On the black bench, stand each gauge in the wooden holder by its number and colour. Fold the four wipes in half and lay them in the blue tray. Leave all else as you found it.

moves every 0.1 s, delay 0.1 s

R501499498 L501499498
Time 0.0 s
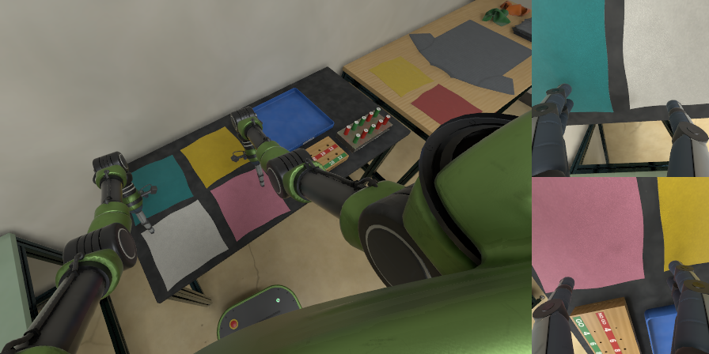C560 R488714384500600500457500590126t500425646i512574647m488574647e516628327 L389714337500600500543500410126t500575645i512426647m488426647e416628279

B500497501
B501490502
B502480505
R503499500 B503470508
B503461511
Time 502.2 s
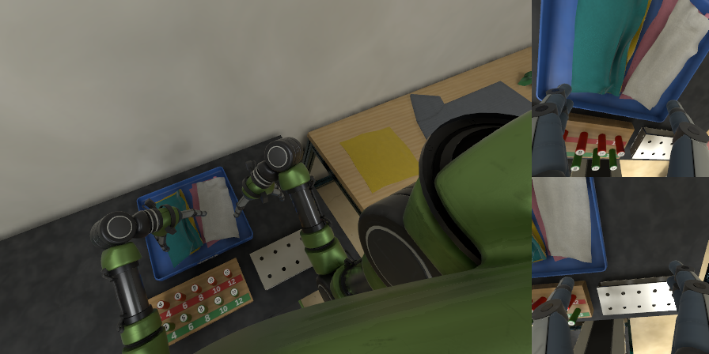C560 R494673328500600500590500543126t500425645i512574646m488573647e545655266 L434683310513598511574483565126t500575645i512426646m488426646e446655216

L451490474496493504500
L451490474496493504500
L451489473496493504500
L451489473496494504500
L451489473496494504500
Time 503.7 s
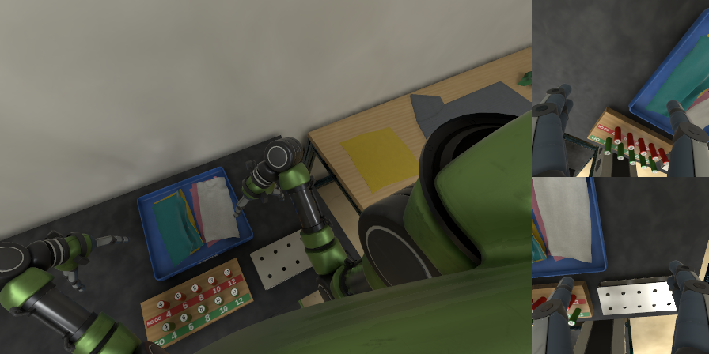C560 R494673328500600500590500543126t500425645i512574646m488573647e545655266 L387674285501600500560499580126t500575645i512426646m488426646e439654224

hold
hold
hold
hold
hold
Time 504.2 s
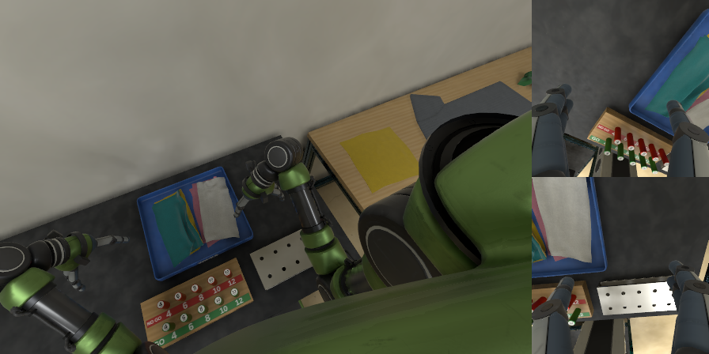C560 R494673328500600500590500543126t500425645i512574646m488573647e545655266 L387674285500600500560500580126t500575645i512426646m488426646e440654224

hold
hold
hold
hold
hold
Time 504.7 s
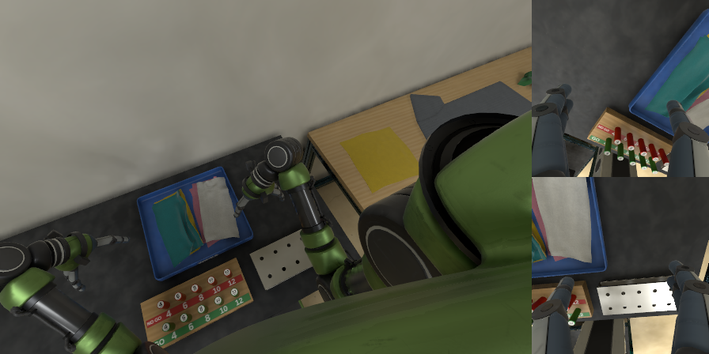C560 R494673328500600500590500543126t500425645i512574646m488573647e545655266 L387674285500600500560500580126t500575645i512426646m488426646e440654224

done
